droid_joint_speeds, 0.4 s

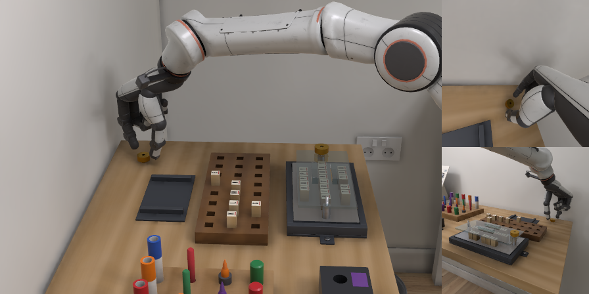R joints 50 49 53 -21 48 1, 598 -650 38, 0 -2 -100, 51 -86 2, 24, tips 21 34 177, 21 98 178, 9 62 106, -14 57 94, -31 55 85. Torso joints 365. Base. Camera 781 586 642, -25 -86 -44, -96 28 -2

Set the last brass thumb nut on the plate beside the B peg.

[0.00, 0.01, 0.03, 0.01, -0.05, 0.02, 0.83, 0.000, 0.000, 0.000, 0.000, 0.000, 0.000, 0.000, 0.000, 0.000, 0.000, 0.000, 0.000, 0.000, 0.000, 0.000, 0.000, 0.000, 0.000, 0.000]
